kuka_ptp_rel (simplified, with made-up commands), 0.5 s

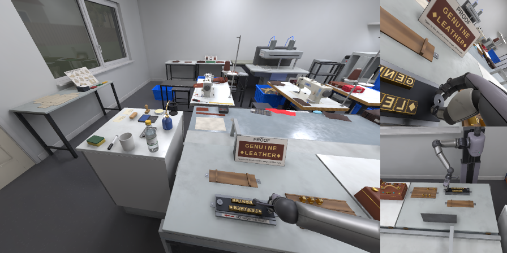R joints 144 71 -1 121 36 51 -72, 420 -355 42, 0 1 -100, 80 -60 -1, 18, tips 12 24 104, 21 53 105, 5 55 105, -9 36 47. Torso joints 813. Base. Camera 139 -4 674, 82 0 -57, 0 -100 0

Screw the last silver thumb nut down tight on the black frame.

PTP_REL {A1 -21.15, A2 -16.23, A3 22.09, A4 -19.52, A5 40.58, A6 22.19, A7 38.04}
GRIP(2.6)
